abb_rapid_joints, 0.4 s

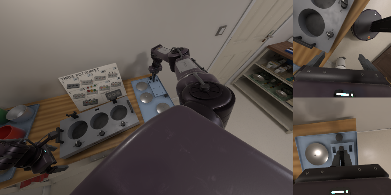R joints 67 55 -95 28 -55 12 101, 517 -650 105, 17 -11 -98, -51 -86 0, 11. L joints 110 42 -127 112 -62 5 -113, 436 192 215, 0 -1 -100, -100 -1 0, 110. Torso joints 920. Base. Head -49 55. Camera 104 -57 760, 37 -43 -82, -76 -65 0
T_ROB_R: MoveAbsJ [67.5,54.8,-94.7,28.5,-54.8,11.6,100.5], vmax, fine, tool0;
T_ROB_R: g_MoveTo 11.1;
T_ROB_L: MoveAbsJ [109.8,41.8,-127.4,112.0,-62.1,5.0,-112.9], vmax, fine, tool0;
T_ROB_L: g_MoveTo 110.0;
Set_torso [920.0];
Set_base [0.0,0.0,0.0];
Set_head [-49.4,55.1];

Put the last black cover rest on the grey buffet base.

T_ROB_R: MoveAbsJ [70.6,59.4,-93.2,35.7,-58.1,7.9,101.0], vmax, fine, tool0;
T_ROB_R: g_MoveTo 0.1;
T_ROB_L: MoveAbsJ [109.8,41.9,-127.4,112.1,-62.1,5.0,-112.9], vmax, fine, tool0;
